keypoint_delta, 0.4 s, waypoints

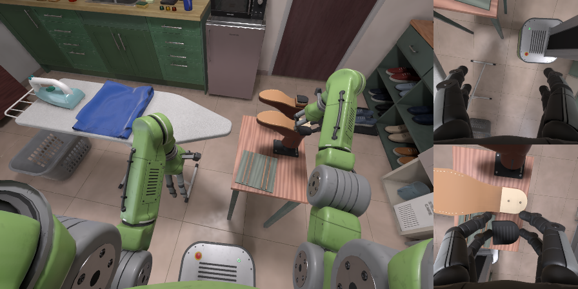R 368 567 478, 2 98 22, 100 -1 -6, 46, tips 18 -31 147, 18 31 147, -18 32 147, -18 -32 147. L -120 584 270, 13 99 2, -7 3 -100, 126, tips 18 74 147, 18 -74 147, -18 -74 147, -18 74 147. Base. Camera 810, 0 83 56, 100 0 0

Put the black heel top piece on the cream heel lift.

R510500513510500510507499489t500500500i500500500m500489497r500510498 L500500500
